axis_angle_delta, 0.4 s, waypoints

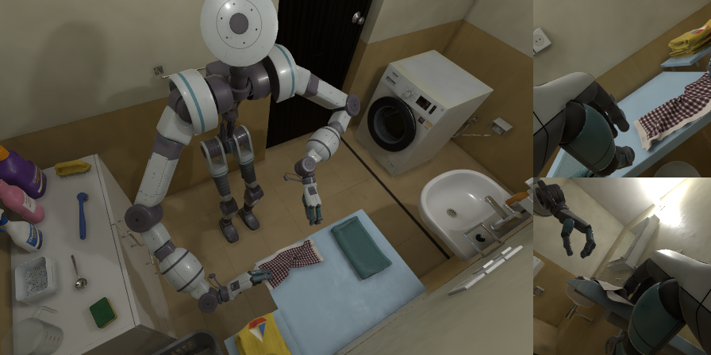R 610 -210 780, 24 82 -52, 14 50 85, 61, tips 21 17 153, 30 99 155, 5 99 155. L 526 111 890, 46 -16 -87, -83 26 -49, 24, tips 21 -36 153, 30 -80 154, 6 -81 154. Base. Camera 851 -450 2055, -45 36 -82, 55 83 6

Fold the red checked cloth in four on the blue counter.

right position: 0.0 -1.4 -0.1; rotation: -0.94 0.31 -0.12 0.2; gripper: 5.8; thumb: 0.0 0.0 0.0; index: 0.0 -0.4 0.0; middle: 0.0 -0.3 0.0
left position: 0.0 0.0 0.0; thumb: 0.0 0.0 0.0; index: 0.0 -0.1 0.0
base: 0.0 0.0 0.0
